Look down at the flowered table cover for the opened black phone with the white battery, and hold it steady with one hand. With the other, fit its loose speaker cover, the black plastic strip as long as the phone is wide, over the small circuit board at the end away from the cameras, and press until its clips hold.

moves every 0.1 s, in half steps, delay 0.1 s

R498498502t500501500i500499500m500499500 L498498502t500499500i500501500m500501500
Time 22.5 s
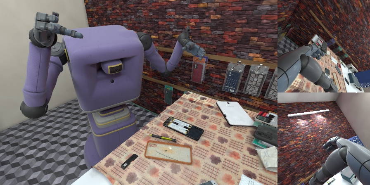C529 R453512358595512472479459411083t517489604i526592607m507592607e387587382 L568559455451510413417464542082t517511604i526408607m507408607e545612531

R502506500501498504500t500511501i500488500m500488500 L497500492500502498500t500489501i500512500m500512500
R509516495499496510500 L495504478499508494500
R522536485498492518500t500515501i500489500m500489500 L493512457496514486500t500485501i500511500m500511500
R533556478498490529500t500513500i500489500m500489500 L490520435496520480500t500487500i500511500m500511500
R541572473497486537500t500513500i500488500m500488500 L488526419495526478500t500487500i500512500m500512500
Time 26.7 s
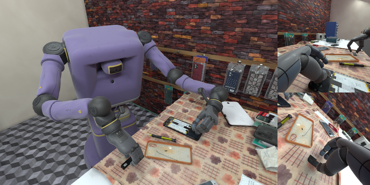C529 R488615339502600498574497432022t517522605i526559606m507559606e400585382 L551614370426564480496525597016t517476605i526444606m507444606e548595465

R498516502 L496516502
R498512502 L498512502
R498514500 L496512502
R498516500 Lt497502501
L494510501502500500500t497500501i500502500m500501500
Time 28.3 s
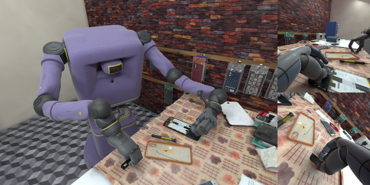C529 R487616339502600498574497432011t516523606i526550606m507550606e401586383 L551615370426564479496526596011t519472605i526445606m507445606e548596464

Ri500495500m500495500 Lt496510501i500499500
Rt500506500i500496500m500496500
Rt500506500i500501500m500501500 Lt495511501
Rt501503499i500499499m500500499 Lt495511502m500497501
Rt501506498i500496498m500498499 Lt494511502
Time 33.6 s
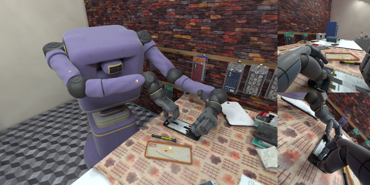C529 R529614390502600498577497437003t517528606i526546606m507546606e435571392 L551614370426564479495526596016t517475606i526444607m507444607e548595464

Rt500497500i500509500m500509500
Rt500495500i500509500m500509500 Lt490515499
hold
Rt500496500i500502500m500502500
Rt500496500
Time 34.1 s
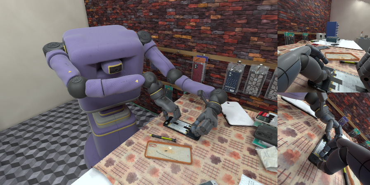C529 R529615390502600498577497437015t517525605i526556606m507556606e435571392 L551615369426564479495526597016t517476605i526444607m507444607e548595464

R498498502 Lt489514501
Rt500499500
R498496502t500501500 Lt489513501
R498490500
R498486500e501486496
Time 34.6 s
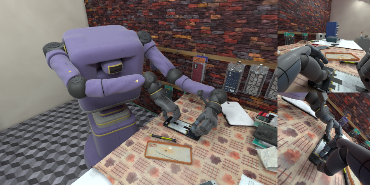C529 R529614390502600498577497437017t517523605i526556606m507556606e435571392 L551615369426564479495526596016t517475605i526444607m507444607e548595464

R491488507e497480490
R481492512502500502500e490484487
R477498513e489494489
R481502512
R489502509 Lt489513500
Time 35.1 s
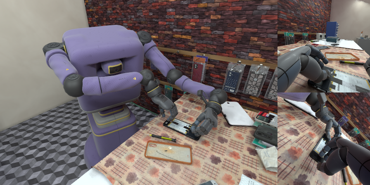C529 R525613393501600499577498436016t517524605i526556606m507556606e432567389 L551615370426564479495526597016t517475605i526444607m507444607e548595464

R493504505
R496508502
R498512500
R498516500 Lt490513501
R496524502500500502500m500501501
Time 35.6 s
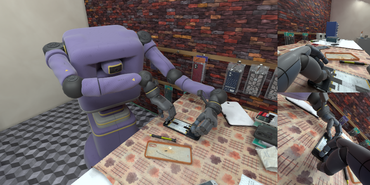C529 R525615393502600499577497437015t517524605i526555605m507555605e432569389 L551615370426564479495526597016t517475605i526444607m507444607e548595464

R495532505
R493540505i500502502m500503502
Ri500503502
Ri500504503m500504503
Ri500505503m500505503 Lt491514501
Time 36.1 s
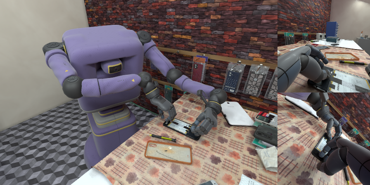C529 R525615393504600497577495437014t517524605i526553605m507553605e432570389 L551615370426564479496526596015t517475605i526444607m507444607e548595464

Ri500505504m500506504
R491538507i500506504
R491540505m500507504 Lt492514501
R493544505i500507504m500507504
Rm500508504
Ri500509504
Rm500510505
Ri500510505 Lt493515501
R491542507i500511505m500511505
R491534505m500512505 L497512504
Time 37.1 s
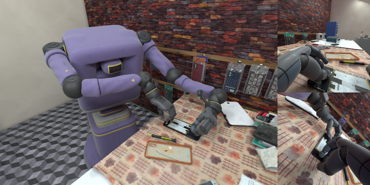C529 R525615393504600496577495437014t517524605i526554606m507554606e432570389 L551615370426564479496526596015t517475605i526444607m507444607e548595464

R493522505i500511504 L497510504
R493500505i500511504m500511504 L496506502t494515501
R493476505t500495500i500517502m500517502 L494500503
R491454505t500483501i500529499m500525500e497474492 L492494503
R487440512502498500500t500472500i500526496m500527496e495466489 L493486507
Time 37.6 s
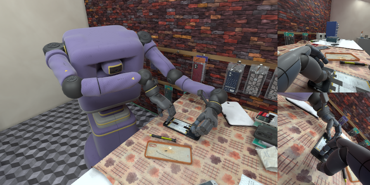C529 R524610394501600499577498436037t517519606i526572609m507572609e431567388 L551614369426564480496525597021t515481606i526444607m507444607e548596464

R478444515t500471499i500521497m500522497 L495476509t496508500
R472452516i500511498m500511498 L501464508t499510499i500493500m500493500
R470460516t500489498 L507454511t504511499i500481500m500483500
R470468518 L517448520t505518499i500470500m500473500
R474478515 L526448529t504518498i500471499m500473500
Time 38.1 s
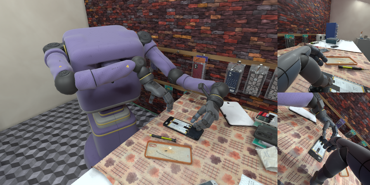C529 R517598398501600499577498437083t517489604i526592606m507592606e427561384 L553604372426565480496525597055t515498606i526427607m507427607e551595466

R479486513 L533450534i500481499m500481499
R485492508 L528462529
R491496505 L521472524
L510484513
L503494506
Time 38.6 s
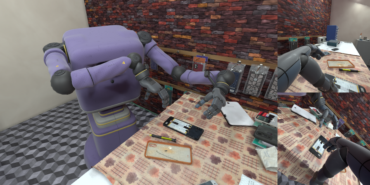C529 R514596400501600499577499437083t517489604i526592606m507592606e426560383 L560595378426564480496525597082t516511604i526409606m507409606e555592470

hold
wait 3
L496500501
L496500499
hold
hold
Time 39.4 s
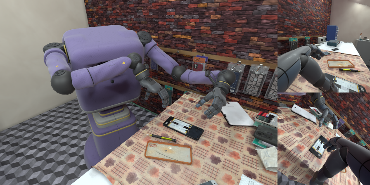C529 R514597400501600499578499437083t517489604i526592606m507592606e426560383 L560596378426564480496525597082t516511604i526409606m507409606e555592470

L496498502
hold
hold
hold
hold
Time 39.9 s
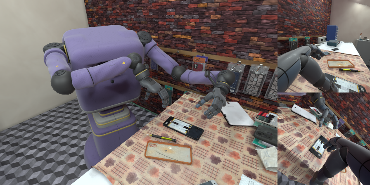C529 R514597400501600499578499437083t517489604i526592606m507592606e426560383 L560596378426564480496525597082t516511604i526409606m507409606e555593470

hold
hold
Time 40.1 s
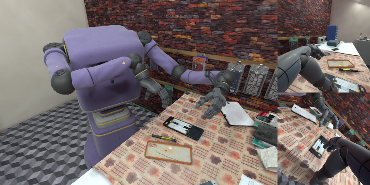C529 R514597400501600499578499437083t517489604i526592606m507592606e426560383 L560596378426564480496525597082t516511604i526409606m507409606e555593470

hold
hold
hold
hold
hold
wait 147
done
